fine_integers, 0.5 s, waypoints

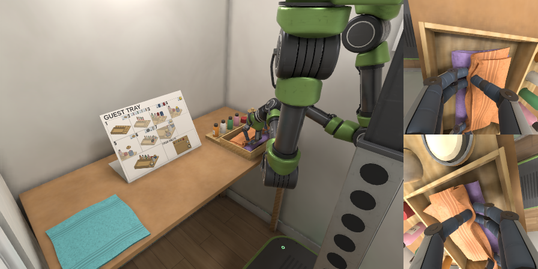R 414 -241 53, 21 0 -98, -94 29 -20, 0, tips 0 -6 141, 12 12 144, -12 11 145. L 413 -88 52, 22 0 -98, 98 0 22, 2, tips 0 8 142, 12 -12 146, -12 -11 145. Base. Camera -172 787 677, 63 -60 -50, -69 -72 -2
41351,-24104,5287,-17650,23864,-1888,0,0,-554,14118,1152,1153,14449,-1151,1102,14515,41311,-8779,5226,21098,21054,2308,240,0,790,14214,1152,-1222,14578,-1151,-1098,14531,0,0,0

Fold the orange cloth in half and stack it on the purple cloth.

40431,-24058,4502,-17586,23787,-1997,0,0,1041,13227,1151,-308,13784,-1151,-570,13728,40574,-8756,4474,21075,21018,2431,0,0,-980,13283,1152,574,13762,-1151,598,13726,2,12,-1
